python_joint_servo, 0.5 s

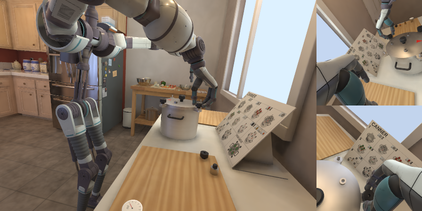R joints 109 44 -112 101 75 -55 50, 709 -147 1068, -18 -4 -98, 95 25 -19, 23, tips 20 35 153, 33 79 154, 9 77 154. L joints 116 59 -113 101 108 -45 -18, 691 252 1150, -1 0 -100, -62 78 0, 37, tips 21 -19 154, 21 -97 155, 9 -55 93. Torso joints 561. Base. Camera 646 -895 1213, -18 96 -24, 98 20 8
right.servo_j([1.905, 0.763, -1.963, 1.770, 1.303, -0.954, 0.869])
right.gripper.move(0.023)
right.move_thumb(0.020, 0.035, 0.153)
right.move_index(0.033, 0.079, 0.154)
right.move_middle(0.009, 0.077, 0.154)
left.servo_j([2.022, 1.031, -1.977, 1.755, 1.891, -0.779, -0.308])
left.gripper.move(0.037)
left.move_thumb(0.021, -0.019, 0.154)
left.move_index(0.021, -0.097, 0.155)
left.move_middle(0.009, -0.055, 0.093)
torso.move(0.561)
base.move(0.000, 0.000, 0.000)

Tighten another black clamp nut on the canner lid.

right.servo_j([1.905, 0.635, -1.960, 1.767, 1.206, -1.410, 1.900])
right.gripper.move(0.008)
right.move_thumb(0.024, 0.051, 0.148)
right.move_index(0.032, 0.072, 0.152)
right.move_middle(0.009, 0.071, 0.152)
left.servo_j([2.023, 1.032, -1.976, 1.755, 1.891, -0.780, -0.310])
left.gripper.move(0.036)
left.move_index(0.021, -0.096, 0.155)
left.move_middle(0.009, -0.054, 0.093)
